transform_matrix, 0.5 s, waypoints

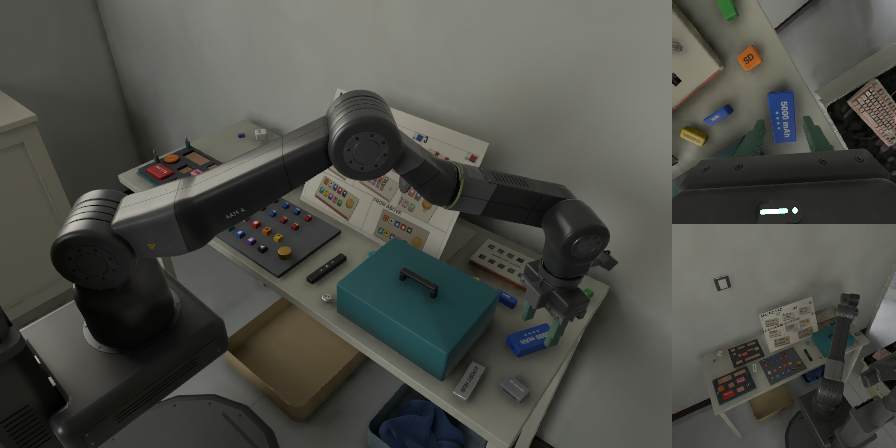R 564 -539 50, -1 0 -100, -46 -89 0, 54. Base. Camera -116 -669 759, 57 54 -62, 68 -73 -1
matrix: 0.886 -0.463 -0.005 0.564 -0.463 -0.886 -0.002 -0.539 -0.004 0.004 -1.000 0.050; gripper: 0.054
base: 0.000 0.000 0.000

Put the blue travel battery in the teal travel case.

matrix: 0.886 -0.463 -0.005 0.561 -0.463 -0.886 -0.002 -0.536 -0.003 0.004 -1.000 0.023
